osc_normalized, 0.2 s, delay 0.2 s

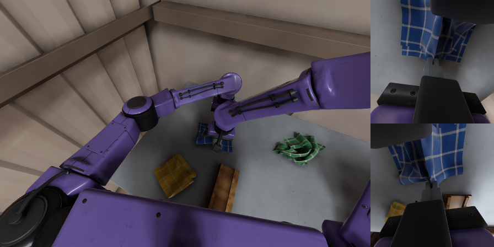R 400 -86 67, 4 0 -100, -6 -100 0, 4. L 523 -94 67, -8 0 -100, 7 100 0, 3. Base. Head 9 56. Camera 120 10 601, 55 8 -83, 15 -99 0

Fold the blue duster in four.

[0.003, -0.007, 0.013, 0.000, 0.000, 0.000, 0.92, 0.001, -0.001, 0.012, 0.000, 0.000, 0.000, 0.93, 0.000, 0.000, 0.000, 0.000, 0.000]
